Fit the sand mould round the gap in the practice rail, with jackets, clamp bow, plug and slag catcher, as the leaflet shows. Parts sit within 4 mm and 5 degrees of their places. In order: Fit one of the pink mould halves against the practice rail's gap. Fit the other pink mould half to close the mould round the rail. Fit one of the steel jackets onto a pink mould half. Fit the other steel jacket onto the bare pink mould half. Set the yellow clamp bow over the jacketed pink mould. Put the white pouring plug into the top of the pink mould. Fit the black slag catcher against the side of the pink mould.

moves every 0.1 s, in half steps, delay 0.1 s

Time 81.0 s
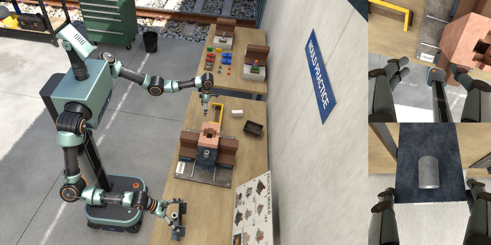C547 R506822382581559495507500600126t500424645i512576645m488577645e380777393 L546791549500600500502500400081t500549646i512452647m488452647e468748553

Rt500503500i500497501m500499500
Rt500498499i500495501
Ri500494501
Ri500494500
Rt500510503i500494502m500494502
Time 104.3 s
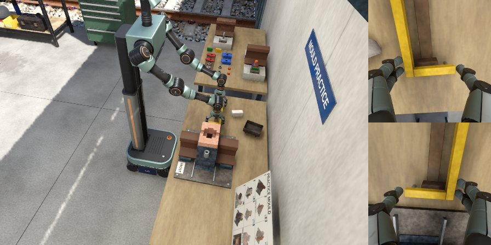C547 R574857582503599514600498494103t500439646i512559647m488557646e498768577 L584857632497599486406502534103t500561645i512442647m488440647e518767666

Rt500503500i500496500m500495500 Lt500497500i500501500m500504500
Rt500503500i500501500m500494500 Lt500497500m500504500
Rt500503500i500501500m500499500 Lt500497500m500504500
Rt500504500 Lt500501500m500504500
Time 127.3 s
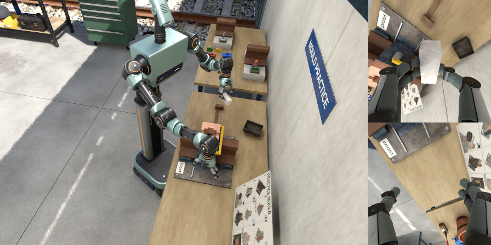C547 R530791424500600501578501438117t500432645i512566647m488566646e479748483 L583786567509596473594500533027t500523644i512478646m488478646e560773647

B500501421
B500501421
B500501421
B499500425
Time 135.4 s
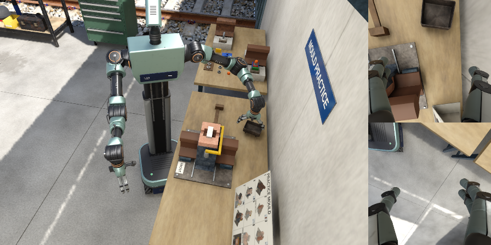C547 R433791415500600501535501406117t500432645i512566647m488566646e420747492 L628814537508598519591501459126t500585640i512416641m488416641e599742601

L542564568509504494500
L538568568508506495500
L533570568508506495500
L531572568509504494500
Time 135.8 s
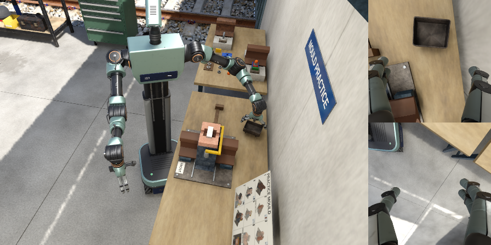C547 R433791415500600501535501406117t500432645i512566647m488566646e420747492 L638829552512596525589500455126t500585640i512416641m488416641e596747605

L527568563508504495500
L521554550505504496500
L513536536
L505518519501500498500
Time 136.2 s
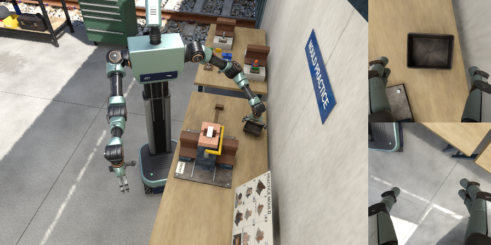C547 R433791415500600501535501406117t500432645i512566647m488566646e420747492 L643843564515594529588500453126t500585640i512416641m488416641e592753605

hold
hold
L497496501
hold
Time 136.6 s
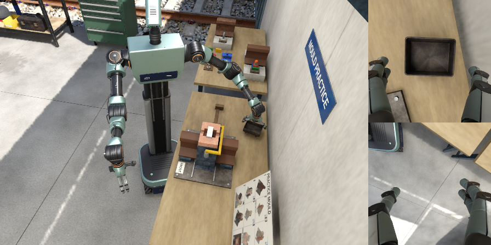C547 R433791415500600501535501406117t500432645i512566647m488566646e420747492 L644845565516594530588500453126t500585640i512416641m488416641e592754605

L498500503
L502514508501500498500
L504532512
L505544515501500498500
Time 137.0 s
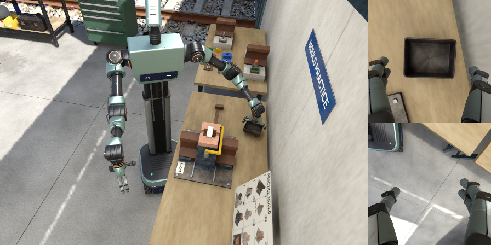C547 R433791415500600501535501406117t500432645i512566647m488566646e420747492 L645849567516594530588500453126t500585640i512416641m488416641e590757604

L505546515
L503538514
L503522511
L501508506
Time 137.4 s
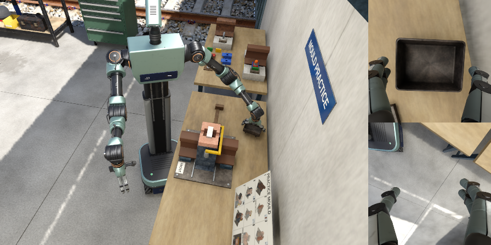C547 R433791415500600501535501406117t500432645i512566647m488566646e420747492 L646857569516594531588500453126t500585640i512416641m488416641e587762599

hold
hold
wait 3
L496496502
hold
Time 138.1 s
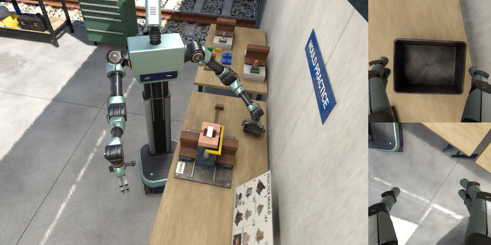C547 R433791415500600501535501406117t500432645i512566647m488566646e420747492 L646858569517594530588500453126t500585640i512416641m488416641e587762599

hold
Lt500499501i500502501m500501501
Lt500495503i500506503m500505503
hold
Lt500495503i500505503m500506503
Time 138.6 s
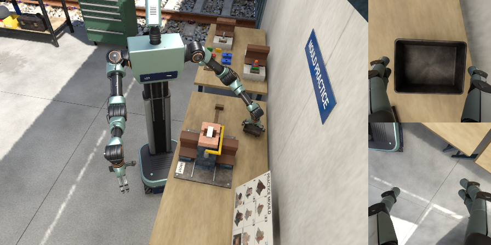C547 R433791415500600501535501406117t500432645i512566647m488566646e420747492 L646857569517594531588500453126t500581642i512420643m488419643e587762599

Li500504502m500505503
Lt500498502i500504503m500505503
Lt500497501i500504502
Lt500496502i500504502m500505502
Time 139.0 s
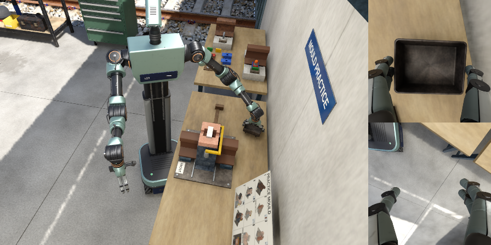C547 R433791415500600501535501406117t500432645i512566647m488566646e420747492 L646857569517594530588500453126t500578644i512424646m488424646e587762599

Lt500495502i500506501m500505501
Lt500496501m500505500
Lt500501500i500505500m500500501
Lt500491503i500506502m500507502
Lt500474507i500519505m500520505
Lt500457507i500531506m500534506
Lt500455506i500534506m500534506
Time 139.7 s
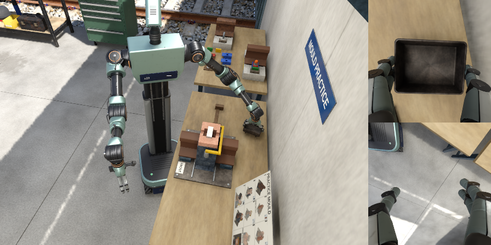C547 R433791415500600501535501406117t500432645i512566647m488566646e420747492 L646857569517594530588499453126t500573646i512430647m488430647e587762599

L499484502t500453505i500536504m500536504
L499460502
L497442501500496500500
L491440499500492500500
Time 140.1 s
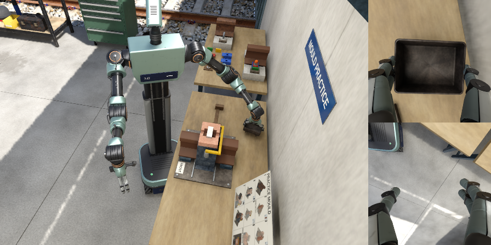C547 R434791415500600501535501406117t500432645i512566647m488566646e420747492 L646852569516594531589500454125t500573646i512431647m488431647e589758603

L480444497500486500500
L474458496501478498500
L473468495500470500500
L474470493500466500500
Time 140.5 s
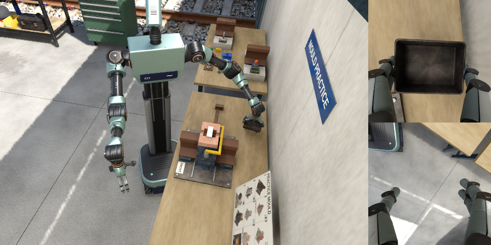C547 R433791415500600501535501406117t500432645i512566647m488566646e420747492 L642845569512594533594500466125t500573646i512431647m488430647e592753606

L475466491500466500500
L471470494500466500500
L474474496500472500500
L480478497500480500500
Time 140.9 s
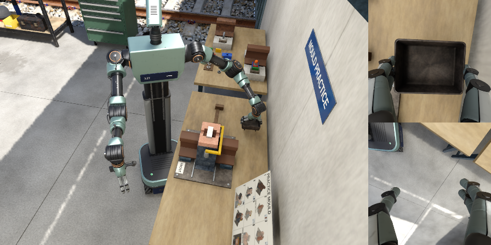C547 R434791415500600501535501406117t500432645i512566647m488566646e420747492 L637841567504594534600500491125t500572646i512430647m488430647e594750606

L488484497500490500500
hold
hold
hold
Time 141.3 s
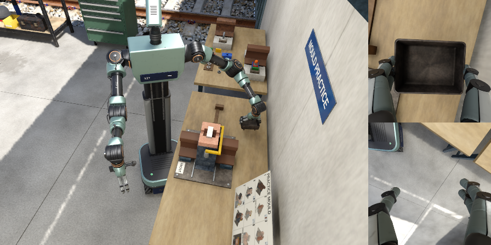C547 R433791415500600501535501406117t500432645i512566647m488566646e420747492 L635840567501594535600500497125t500572646i512430647m488430647e594749606

L496490502
B499496500
B497486500
B495471500
Lt500455505i500537504 B492458500
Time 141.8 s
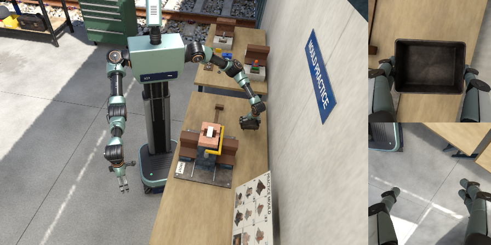C547 R431791415499600501535501406117t500432645i512566647m488566646e414748492 L633841567500594535600500497125t500573646i512431647m488430647e588749606

B490449499
B489443499
B489440499
B489443500
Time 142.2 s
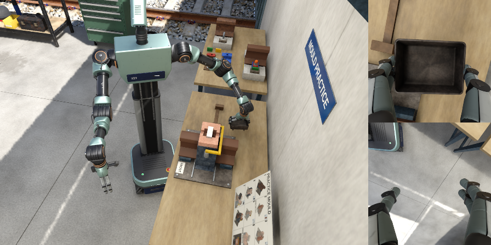C547 R405791414500600501534501406117t500432645i512566647m488566646e389748491 L607839566501594535600500497125t500573646i512431647m488430647e564749606

B490449500
B492458500
B495470499
B497483499
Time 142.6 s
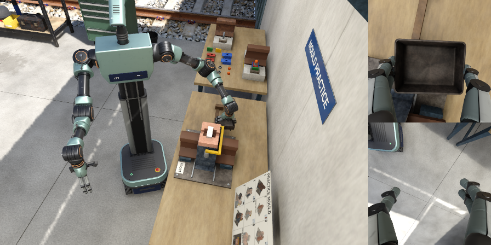C547 R383791414500600501534501406117t500432645i512566647m488566646e370747491 L586839565501594535600500497125t500573646i512431647m488430647e544749604

hold
hold
hold
hold
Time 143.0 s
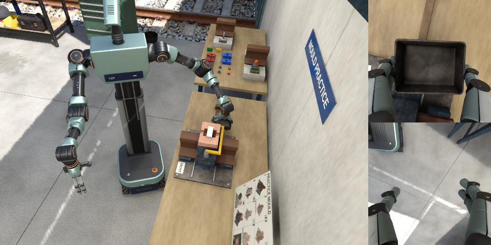C547 R382791414500600501534501406117t500432645i512566647m488566646e369747491 L584840564501594535600500497125t500573646i512431647m488430647e543749604

hold
hold
hold
hold
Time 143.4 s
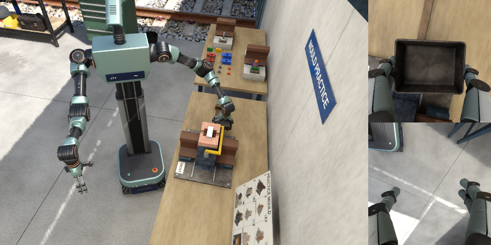C547 R381791414500600501534501406117t500432645i512566647m488566646e368747491 L584839565501594535600500497125t500573646i512431647m488430647e543749605

hold
hold
L496486502500492500500
L494480501500484500500
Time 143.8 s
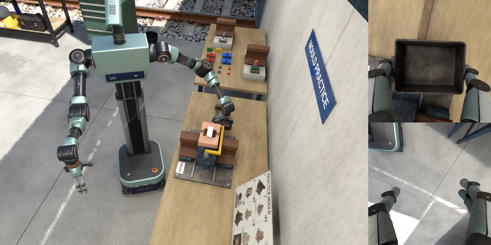C547 R382791414500600501534501406117t500432645i512566647m488566646e369747491 L584840565501594535600500498125t500573646i512431647m488430647e543749604

L497476501501478498500
L500474500501472498500
L500474500500470500500
L499476502500472500500
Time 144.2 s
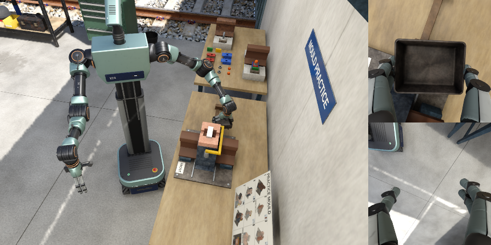C547 R381791414500600501534501406117t500432645i512566647m488566646e368747491 L584836565495594535599500516125t500573646i512431647m488430647e545747603

L499478502500478500500
L499482502501484498500
L497486501
L494488501500498500500
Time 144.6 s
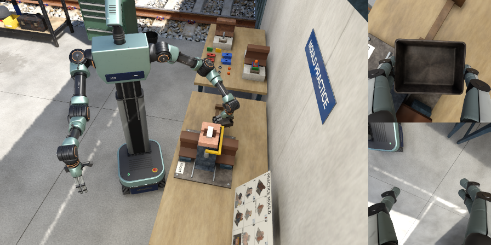C547 R382791414500600501534501406117t500432645i512566647m488566646e368747491 L585834565490594534595499531125t500573646i512431647m488430647e545746603

hold
hold
Lt500456505m500537504
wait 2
L494490501
hold
